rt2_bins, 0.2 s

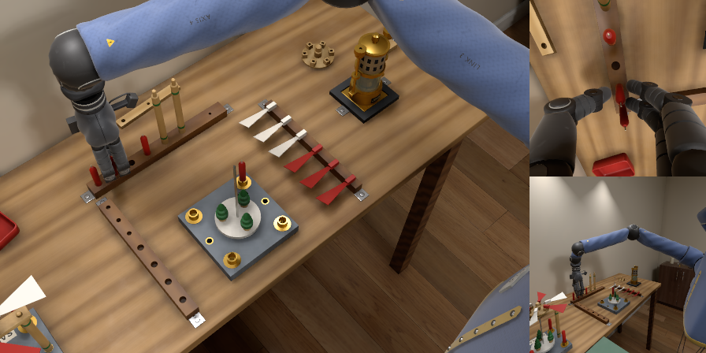R 901 147 912, -2 1 -100, -92 39 2, 21, tips 0 -21 177, 15 22 178, -15 23 178. Base. Camera 192 506 1972, 35 -42 -84, -76 -64 0

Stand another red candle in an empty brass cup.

0 128 128 120 128 128 128 234 128 131 128 128 126 128 128 126 128 128 128 128
